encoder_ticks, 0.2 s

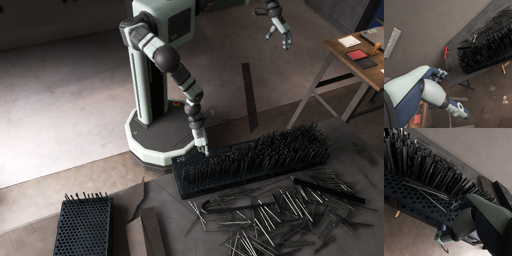R joints 107 18 25 106 36 35 39, 517 -219 76, 16 23 -96, 74 -67 -3, 29, tips 13 14 91, 13 75 98, 5 36 62, -8 34 55. L joints 152 41 48 113 60 -8 -23, 504 222 409, 0 0 -100, -100 0 0, 81, tips 13 10 103, 18 -89 104, 3 -89 105, -11 -90 102. Torso joints 623. Base. Camera 987 -880 1161, -42 49 -76, 73 68 4
3261,2248,2327,3251,2460,2451,2496,29,13,14,91,13,75,98,5,36,62,-8,34,55,3778,2513,2590,3336,2728,1961,1790,81,13,10,103,18,-89,104,3,-89,105,-11,-90,102,623,0,0,2048

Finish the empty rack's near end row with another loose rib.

3257,2266,2316,3256,2435,2478,2493,20,14,25,90,13,74,98,5,36,62,-8,34,55,3778,2513,2590,3336,2728,1961,1790,81,13,10,103,18,-89,104,3,-89,105,-11,-90,102,623,0,0,2048
